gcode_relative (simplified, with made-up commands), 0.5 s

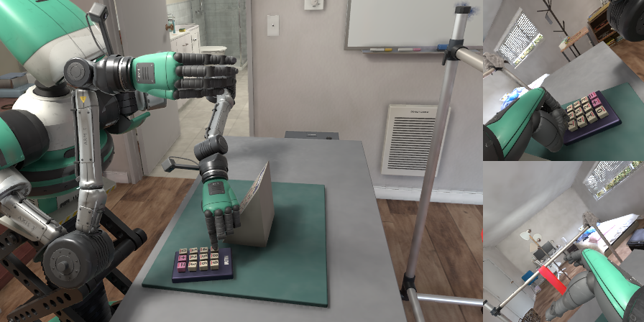R 500 7 439, 55 83 -13, 84 -53 15, 96, tips 15 -12 123, 21 106 124, 4 106 125, -13 107 122, -28 104 102. L 491 -17 60, 16 -24 -96, -54 79 -29, 0, tips 21 -44 80, 17 -48 125, 6 -43 74, -10 -40 66, -22 -39 59. Camera 837 -591 575, -39 81 -43, 91 42 -4

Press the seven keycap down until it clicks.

T1 G91 G1 X-0.6 Y0.8 Z0.1
T2 G91 G1 X-7.3 Y11.4 Z-23.1
